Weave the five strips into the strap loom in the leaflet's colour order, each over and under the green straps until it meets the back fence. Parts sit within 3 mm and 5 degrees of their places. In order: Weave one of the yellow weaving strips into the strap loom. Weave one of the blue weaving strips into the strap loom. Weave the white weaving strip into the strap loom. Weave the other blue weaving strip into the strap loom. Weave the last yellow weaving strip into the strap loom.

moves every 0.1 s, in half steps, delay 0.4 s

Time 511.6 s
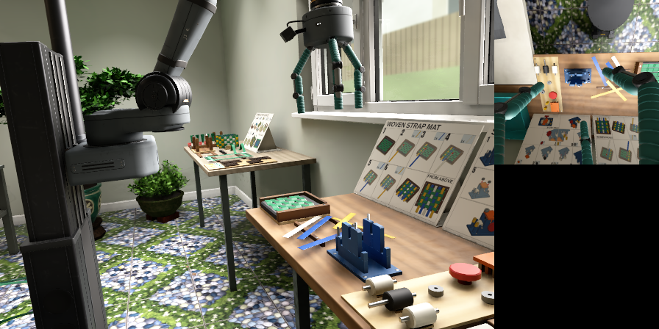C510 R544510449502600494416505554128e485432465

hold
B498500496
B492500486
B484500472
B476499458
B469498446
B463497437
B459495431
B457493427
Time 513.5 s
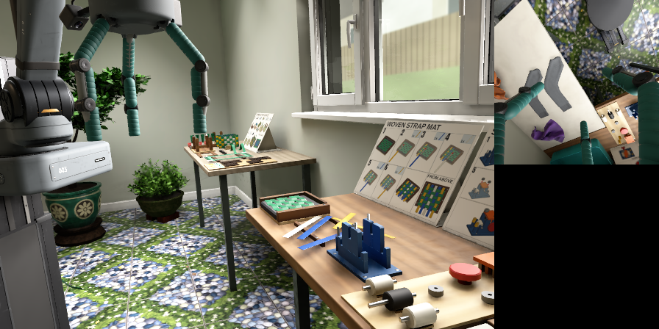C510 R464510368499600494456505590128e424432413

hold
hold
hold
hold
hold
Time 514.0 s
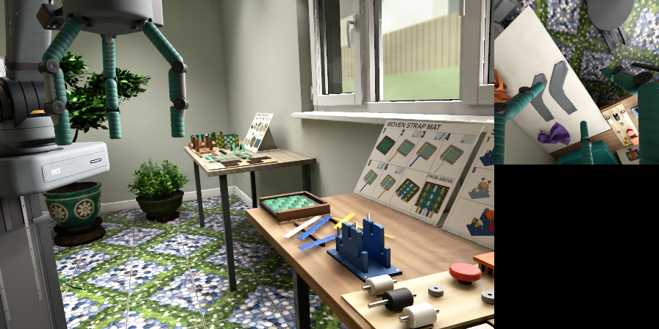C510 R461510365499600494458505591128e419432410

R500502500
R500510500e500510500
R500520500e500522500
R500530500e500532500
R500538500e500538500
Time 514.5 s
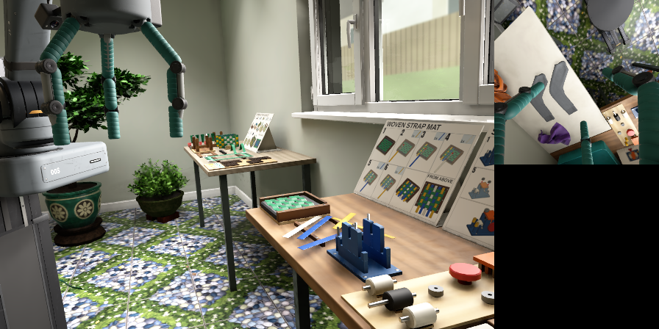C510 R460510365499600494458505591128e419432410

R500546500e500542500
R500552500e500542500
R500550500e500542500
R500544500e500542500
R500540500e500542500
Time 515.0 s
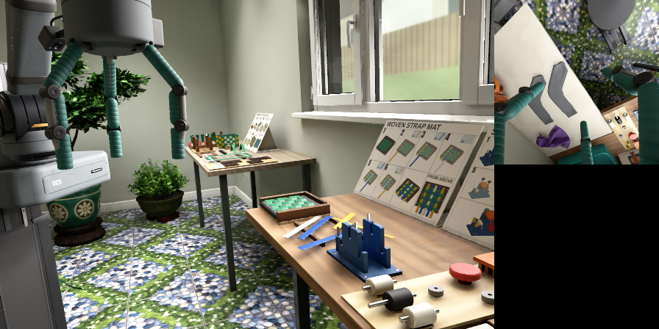C510 R460518365499600494458505591128e419438410

R500540500e500540500
R500540500e500540500
R500542500e500540500
R500540500e500540500
R500536500e500540500
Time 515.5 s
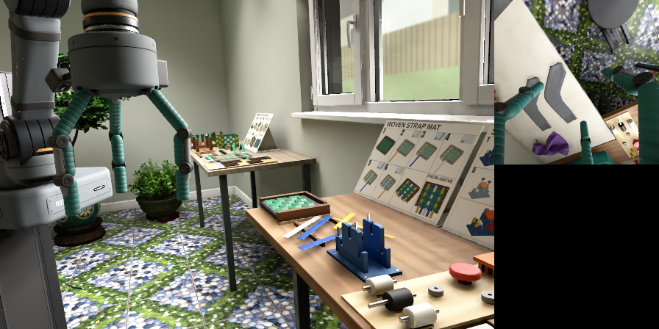C510 R460531365499600494458505591128e419450409

R500538500e500540500
R500540500e500540500
R500540500e500540500
R500540500e500540500
R500538500e500540500
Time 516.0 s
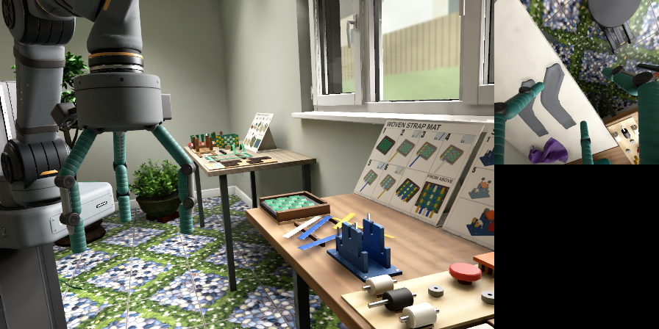C510 R460541365499600494458505591128e419461409

R500540500e500540500
R500542500e500540500
R500538500e500540500
R498538501e498540501
R500538500e498540501
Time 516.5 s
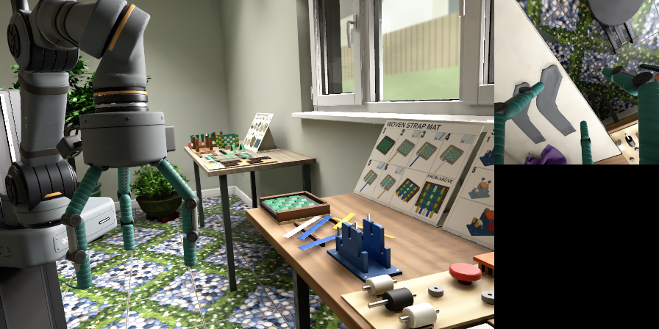C510 R460553365499600494458505591128e419472409

R500532500e500540500
R500520500e500532500
R500510500e500516500
hold
hold
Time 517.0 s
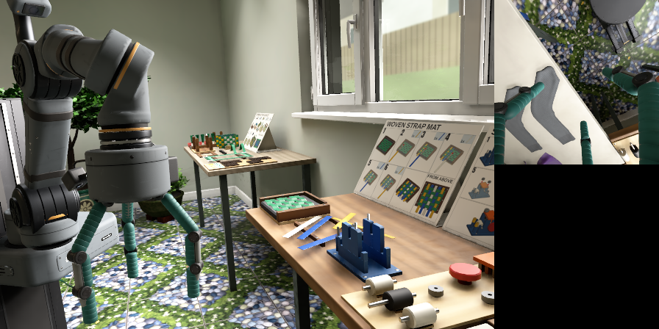C510 R460563365499600494458505591128e419483410

R511502514503496500460
R522504531506492498460
R536506548507490497460
R542506559510486497460
R547506565510484497460
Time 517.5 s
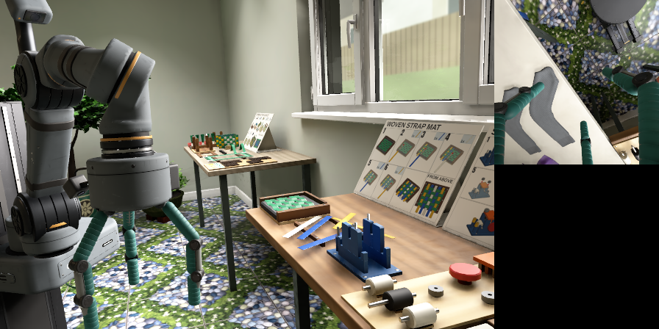C510 R460565365499600494458505591128e419487410

R550506565512486496460
R548506567512486496460
R547506565511484494460
R548506567511484494460
R548506567511484494466
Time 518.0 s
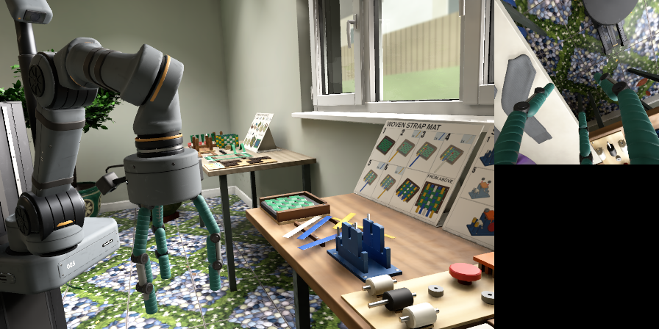C510 R471566380502600502447499585090e423487413

R548506564512484493500
R548506564511484491500
R548506564511484491500
R548506567509486493500
R548506567509486493500
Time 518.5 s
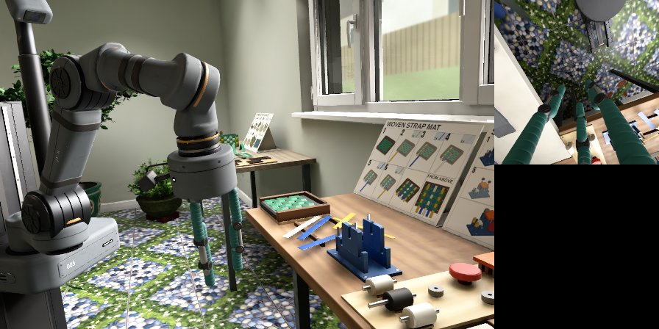C510 R484568398505599513435493576045e429489417

R548506567511484491500
R547506565510484490500
R548506564510486490500
R548506567510486490500
R547508565510484490500
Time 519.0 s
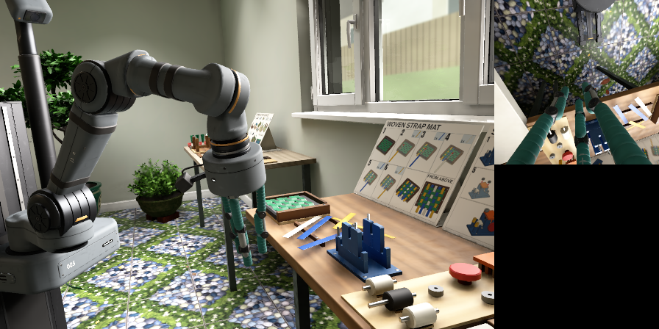C510 R497569416509597523424492565033e436491422

R548506564508484488500
R550506565508486488500
R548506567510486487500
R547506565510486487500
R548506564508486488500
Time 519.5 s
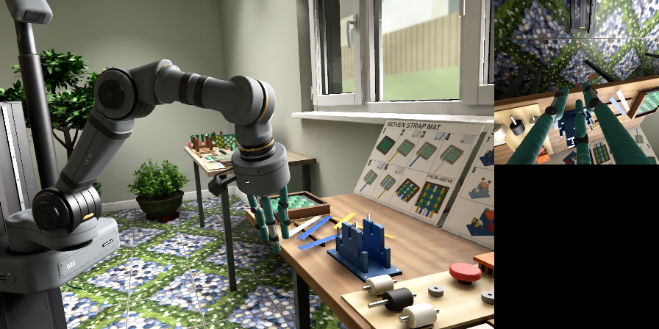C510 R510571434513593533415493552033e444495426

R550506565507486487500
R550506565509486485500
R547506565509486485500
R547506565509486485500
R548506567509488485500
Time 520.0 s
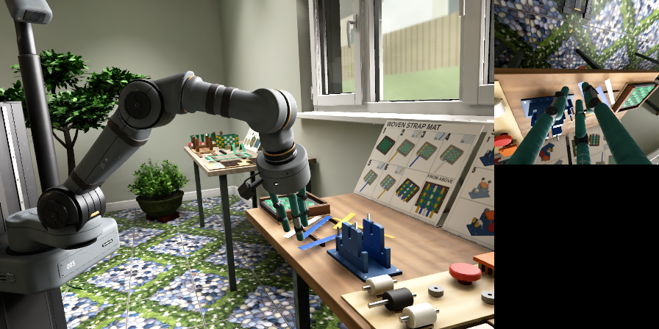C510 R524573452517589543408499539033e453500431

R548506564506488485500
R548506564506486485500
R550506565507488484500
R550510562507488484500
R549516561507488484500
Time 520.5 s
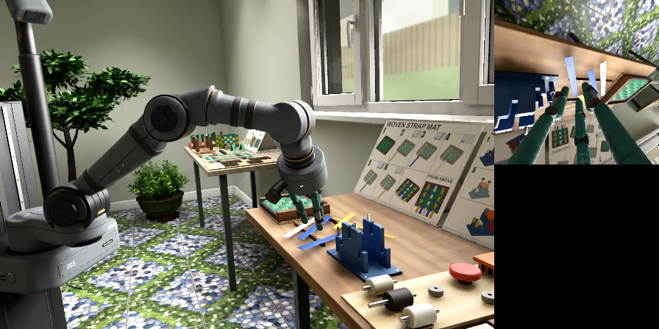C510 R536575470521583552404508527033e461507438

R545522559507490484500
R535526544504492486500
R524522527502496490500
R514514512
R505504503
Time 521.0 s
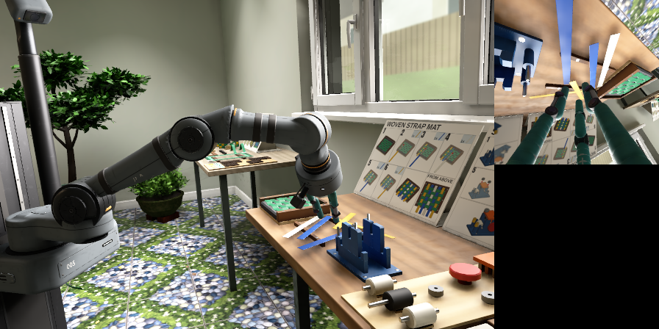C510 R549578488525576560403520515033e471519446

hold
hold
R504514505
R506528511
R504532512
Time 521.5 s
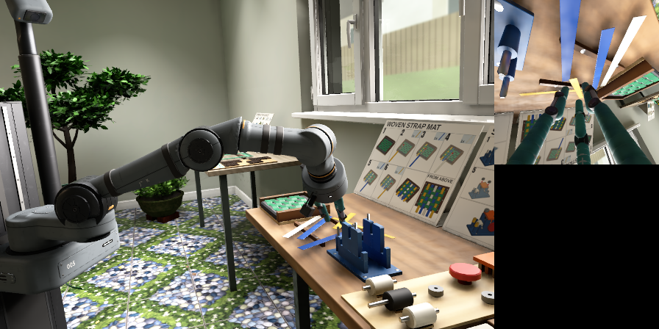C510 R553582493527574562404525513033e474525449

R503526507
R504516505
R504510502
hold
hold
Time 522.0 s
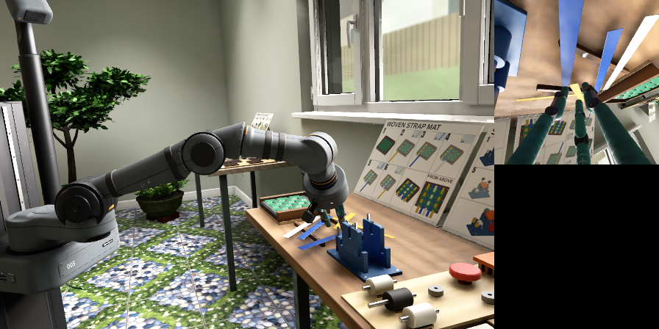C510 R554587495527574562404525513033e475527450

hold
R498500501500498500487
hold
R500500500500500500500
hold
hold
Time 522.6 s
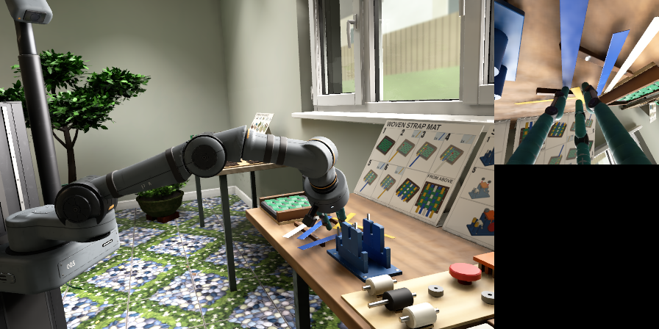C510 R555589495528574562404525513033e476529450

hold
hold
hold
hold
hold
hold
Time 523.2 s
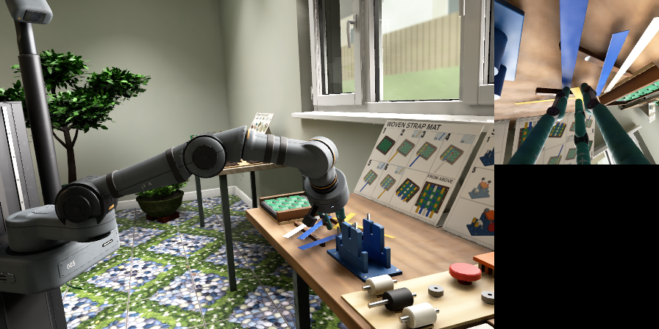C510 R555589496527574562404525512026e476529450

hold
R500486500502500496500
R500470500505500493500
R496456498507500489500
R491452502507502489500
R485464507505506491500
R479480509503508495500
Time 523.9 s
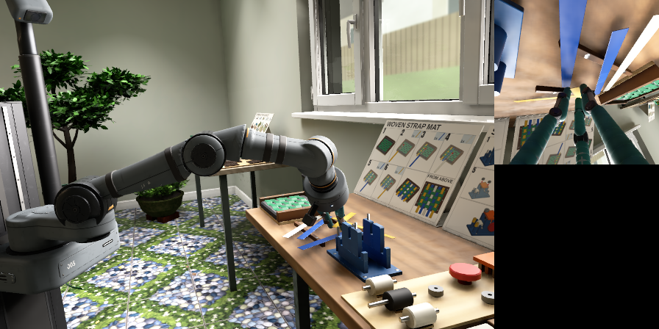C510 R555587496529572563405527513023e475528450

R485494507
R494498502
hold
hold
R485500507500506500500
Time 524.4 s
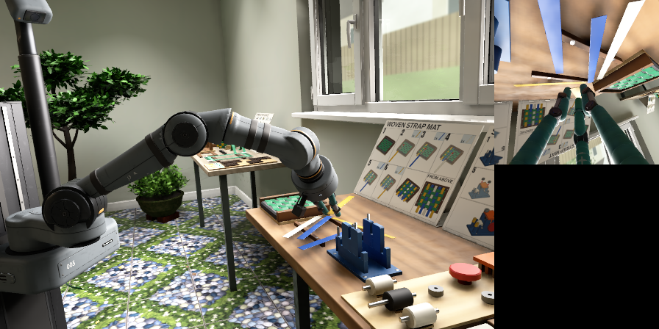C510 R551578497537567564408534518023e467516447

R471500515500512500500
R455498523499520498500
R443500528499524498500
R434500530499526498500
R434500530497524500500
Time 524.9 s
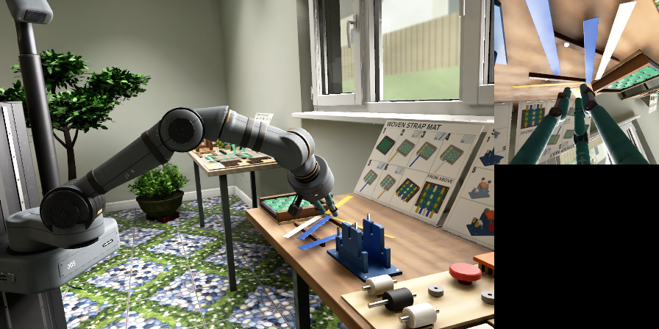C510 R549578498539567563408533521023e465514447

R435502531498524501500
R437502533500526500500
R434502532499526498500
R433502531497526500500
R432504534498526501500
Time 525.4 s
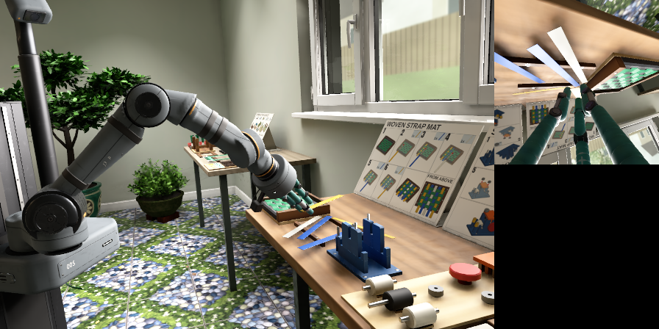C510 R533578506554566552416535541023e447500451

R431504535497524500500
R426502536499520498500
R423502538499518498500
R420502541498516501500
R417502543498514501500e453498535
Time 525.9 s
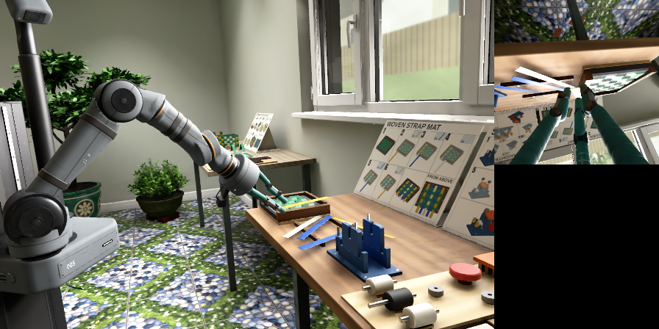C510 R515579514565567536429536561023e429497457

R414504543498510501500e457496532
R410502544500506500500e468486533
R411502546500504500500e476480537
R413504544498504501500e481482541
R411502546498504501500e483484547
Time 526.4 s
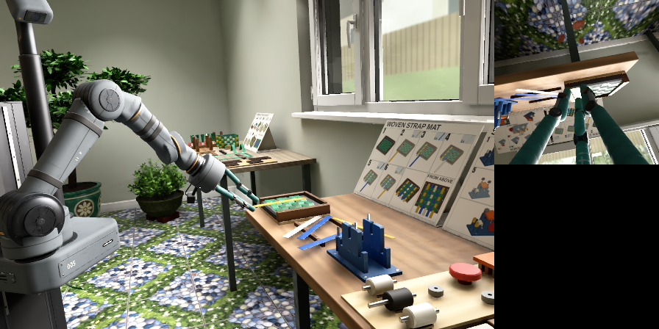C510 R493579524570567525440537571023e415496466

R413504544498504501500e484488551
R418510545498504501500e484496557
R431518542497504500500e483506559
R459528535e490514554
R486534524
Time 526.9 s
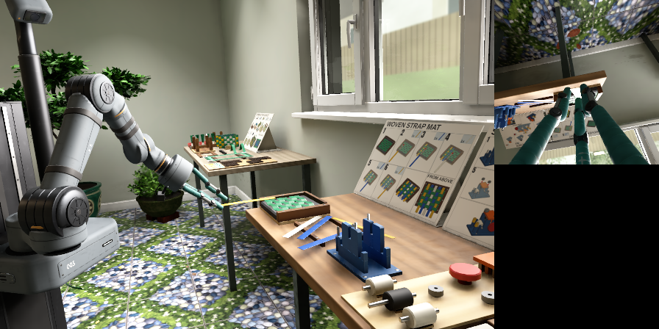C510 R469579536571566522443537573023e407491476

R498524514501500502500
R499508506
hold
hold
R511498501502500499500
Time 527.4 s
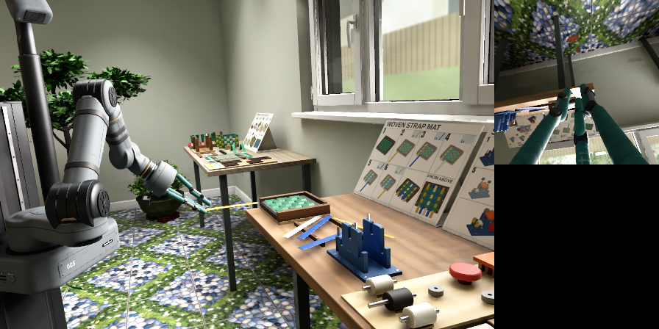C510 R457586545572567519445538574023e404493489

R524498504
R535498508
R539500510
R543500512
R547498514
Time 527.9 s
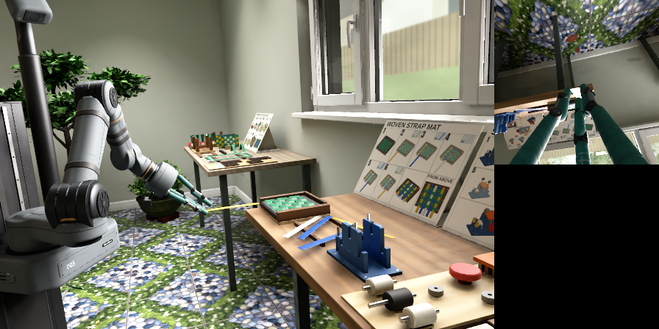C510 R458586545572566520445537575023e404494490

R554498516
R558500518
R561500518
R562498517
R562500517
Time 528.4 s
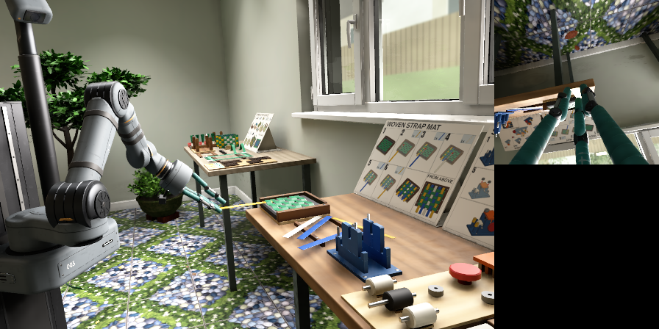C510 R470585548572566520445537575023e410495492

R561500518
R559498517
R557498516
R544498513
R530500509
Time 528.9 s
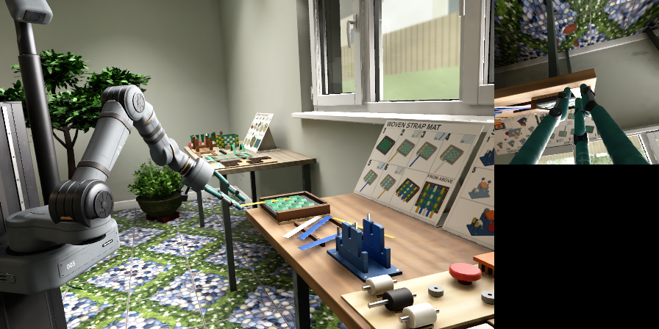C510 R487586553572567520445537575023e420498495

R519500505
R512498503502500499510
R506498501500500500508
Re501506494
hold
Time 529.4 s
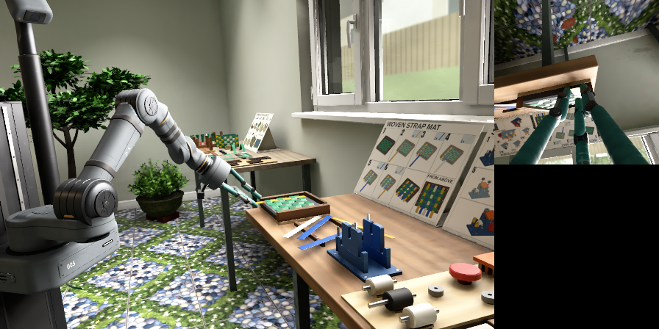C510 R499586557572566520445537575023e427501499

hold
hold
hold
hold
R498480494500500500503
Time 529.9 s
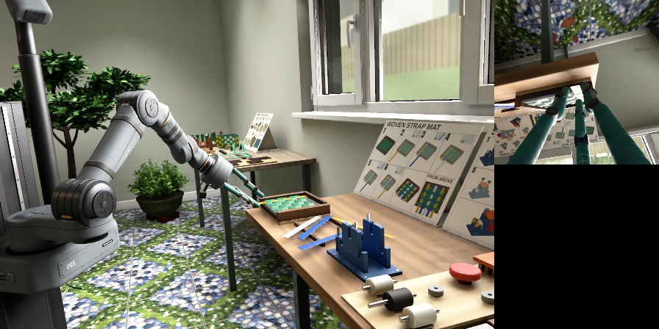C510 R500585557572566520445537575031e428502498

R498462484
R500456472496494498500
R504464463489486493500
R507480461485480491500
R510494461483476491500
R512500460481476489500
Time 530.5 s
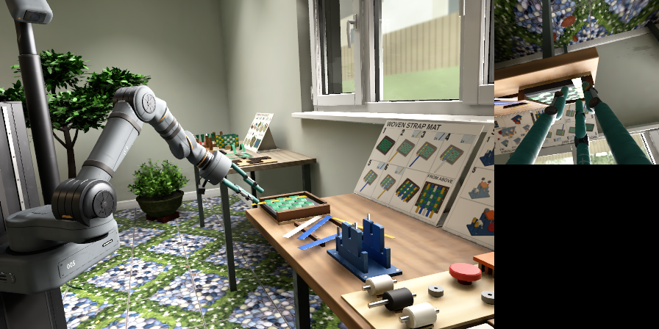C510 R500580554572566521445537574034e427499496

R512500460481476489500
R512500460481476489500
R512500460481476489500
R512500460481476489500
R512500460481476489500
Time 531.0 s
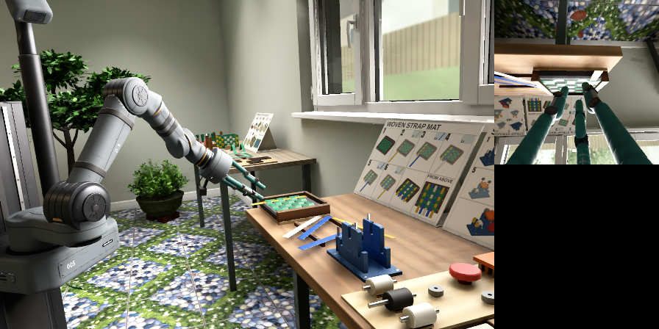C510 R502576544573563525435553555034e425494485

R512502460481476489500
R512500460483478488500
R510500458482478487500
R510500458482476487500
R510500461482476487500
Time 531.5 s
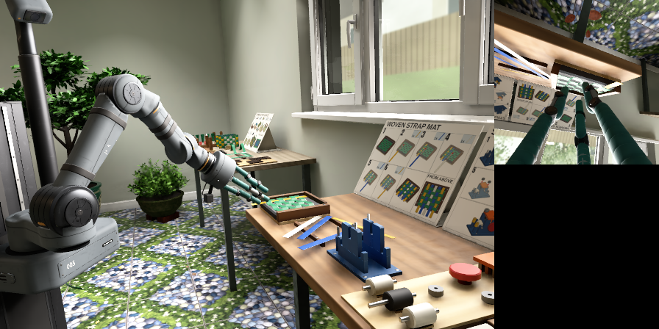C510 R505576533573560531432568529034e425493475

R512500460482478487500e490510462
R510500461482478487500e491508463
R512500460483478488500e498506466
R513500459481478489500e498506466
R513500459481476489500e500504464
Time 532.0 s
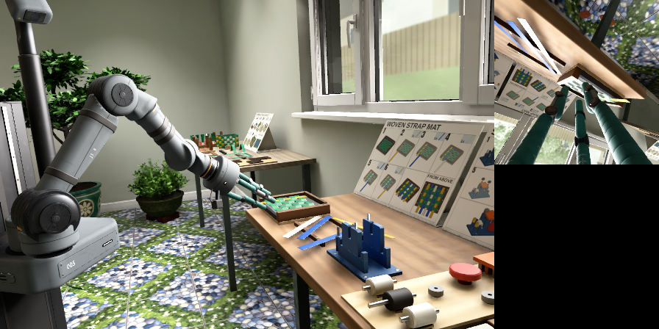C510 R508576522574557537439579501035e424494465

R510500458480476491500
R513502459480478491500
R514500460478478492500
R513500459478478495500
R513500459478476495500
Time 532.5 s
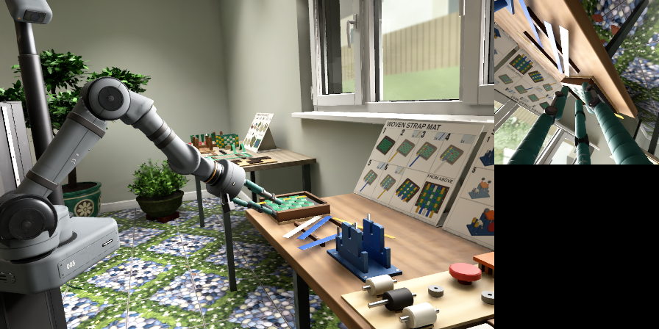C510 R511576511572556542450583475034e423495456

R513500459478476495500
R512500460479476496500
R513500462479476496500
R514500460478476495500
R514500460478476495500
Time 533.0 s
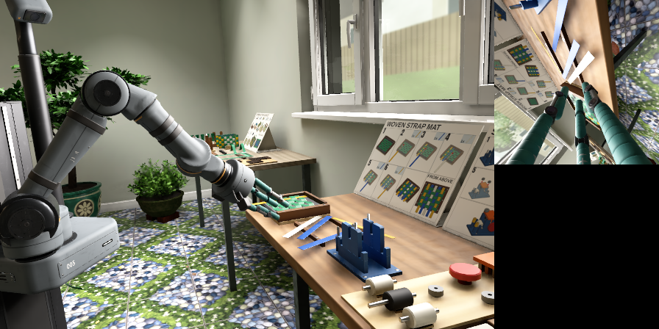C510 R515576499566560545464578449034e426493448

R512500460479476496500
R512500460479476496500
R513502459478476495500
R513500459481476495500
R514500460481474495500
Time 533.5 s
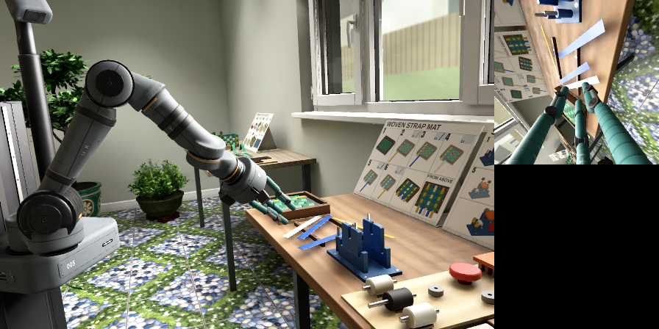C510 R519576489558566547481567428034e432489444

R513502459481474495500
R513502459481474495500
R513504459482474494500
R513512456485476494500
R512520454485478494500
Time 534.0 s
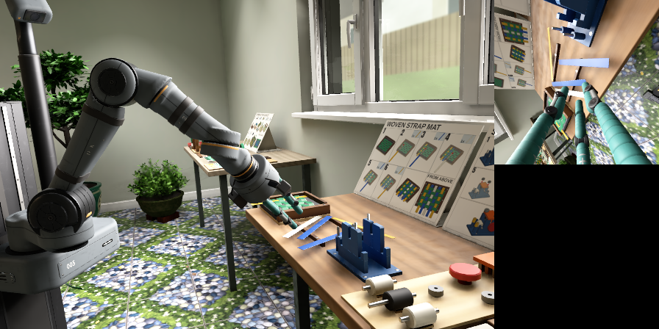C510 R522576478550573547503553415034e436488441

R510520461489482493500
R509518473493488495500
R506510485498494497500
R502504496
hold
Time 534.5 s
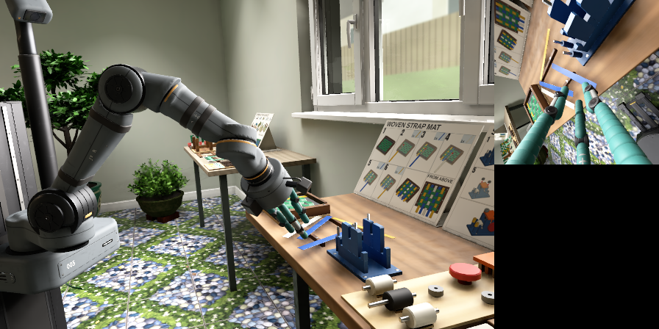C510 R525579466543577546525538411034e442492436

hold
hold
hold
R501514504
R503530507
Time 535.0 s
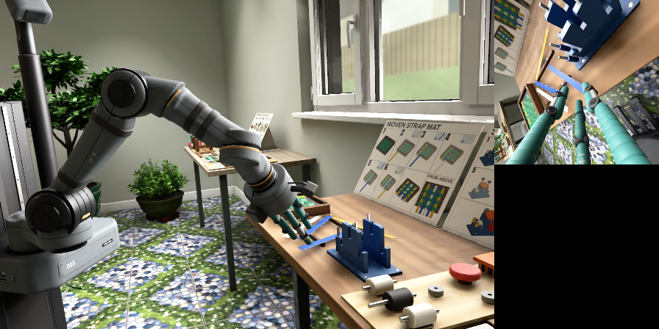C510 R526581463543577546530537412034e444494433

R505534506
R505528503
R502516503
R502510503
hold
hold
